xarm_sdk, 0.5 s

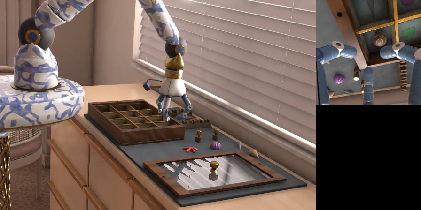R 490 -141 78, -1 0 -100, 73 69 -1, 42, tips 0 -29 132, 25 15 132, -25 14 133. Base. Camera -344 -1636 614, 45 85 -27, 89 -44 7
arm.set_servo_cartesian([489.6, -141.4, 77.8, -179.7, -0.1, 133.5])
arm.set_gripper_position(252)
arm.move_thumb(0.0, -29.2, 132.5)
arm.move_index(24.9, 14.6, 132.3)
arm.move_middle(-25.1, 14.5, 132.8)
base.move(0.0, 0.0, 0.0)

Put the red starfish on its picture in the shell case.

arm.set_servo_cartesian([501.3, -257.1, 77.9, -179.9, 0.2, 102.5])
arm.set_gripper_position(278)
arm.move_thumb(0.0, -31.4, 132.5)
arm.move_index(26.7, 15.8, 132.3)
arm.move_middle(-27.0, 16.0, 132.8)
base.move(0.1, -0.1, 0.0)
